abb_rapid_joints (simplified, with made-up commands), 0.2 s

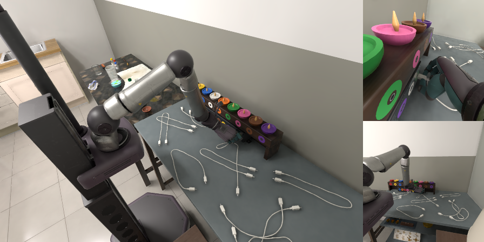R joints 14 68 13 96 64 -56 14, 607 -166 26, 52 -15 -84, 0 -98 18, 1, tips 19 35 107, 18 58 109, 7 45 62, -10 43 56, -22 42 51. Torso joints 776. Base. Camera 46 -650 801, 35 67 -65, 82 -55 -13
MoveAbsJ [13.6,68.0,12.6,95.7,63.5,-56.1,13.5], v10, fine, tool0;
g_MoveTo 1.3;
Set_thumb [18.5,35.1,107.0];
Set_index [18.2,58.0,108.7];
Set_middle [6.6,44.7,62.3];
Set_ring [-10.0,43.2,56.0];
Set_little [-22.3,42.4,50.8];
Set_torso [775.6];
Set_base [0.0,0.0,0.0];

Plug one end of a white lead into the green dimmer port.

MoveAbsJ [13.4,68.3,13.0,93.9,65.2,-56.0,12.1], v40, fine, tool0;
g_MoveTo 0.4;
Set_thumb [21.6,61.1,88.0];
Set_index [24.2,34.0,89.7];
Set_middle [6.6,44.9,61.7];
Set_ring [-10.1,42.8,55.5];
Set_little [-21.3,41.6,50.5];
